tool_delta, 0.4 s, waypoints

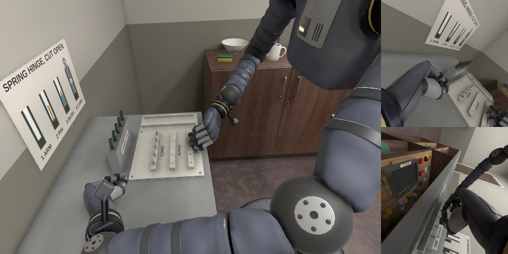R -23 475 574, -89 41 -20, 22 -1 -98, 0, tips 18 38 106, 19 52 108, 7 44 68, -10 41 60, -22 40 55. L -185 431 395, 31 34 89, 94 0 -33, 0, tips 13 -39 123, 21 -48 125, 4 -49 125, -12 -51 122, -28 -53 110. Base. Camera 499, -2 58 81, 100 3 0

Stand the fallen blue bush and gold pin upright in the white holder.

R502500501t500502499i500498498m500500499r500500499l501500500 L500500501500500500500t501497500i501498500m500500499r500500500l500500500 B500500500
